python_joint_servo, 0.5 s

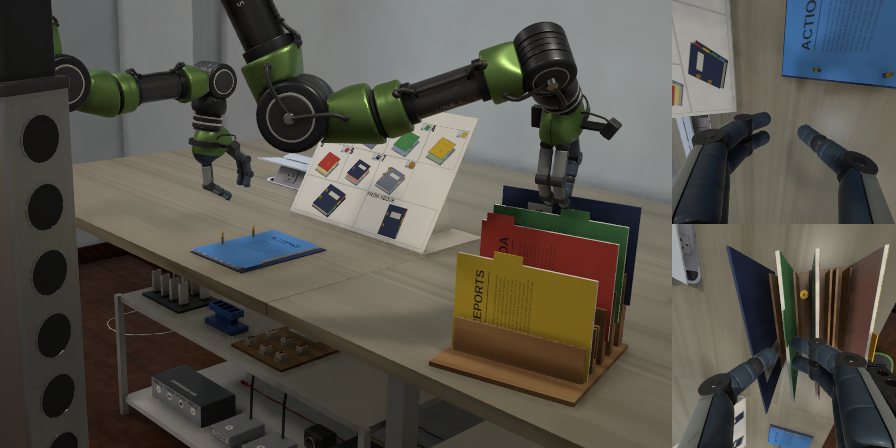R joints 72 18 93 45 -86 122, 343 -700 242, 19 -2 -98, -97 11 -19, 16, tips 0 -17 146, 12 16 147, -12 16 146. L joints -19 15 78 0 -103 -1, 583 49 103, 47 -17 -87, -82 30 -50, 29, tips 0 24 145, 12 -23 147, -12 -23 147. Torso joints 713. Base. Camera -968 -1007 565, 85 44 -28, 47 -88 2
right.servo_j([1.260, 0.322, 1.618, 0.791, -1.494, 2.121])
right.gripper.move(0.016)
right.move_thumb(0.000, -0.017, 0.146)
right.move_index(0.012, 0.016, 0.147)
right.move_middle(-0.012, 0.016, 0.146)
left.servo_j([-0.325, 0.268, 1.354, -0.001, -1.797, -0.024])
left.gripper.move(0.029)
left.move_thumb(0.000, 0.024, 0.145)
left.move_index(0.012, -0.023, 0.147)
left.move_middle(-0.012, -0.023, 0.147)
torso.move(0.713)
base.move(0.000, 0.000, 0.000)

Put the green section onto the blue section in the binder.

right.servo_j([1.260, 0.302, 1.535, 0.798, -1.423, 2.049])
right.move_thumb(0.000, -0.018, 0.146)
right.move_middle(-0.012, 0.015, 0.146)
left.servo_j([-0.325, 0.268, 1.354, -0.002, -1.797, -0.024])
left.gripper.move(0.030)
left.move_index(0.012, -0.022, 0.146)
left.move_middle(-0.012, -0.022, 0.146)
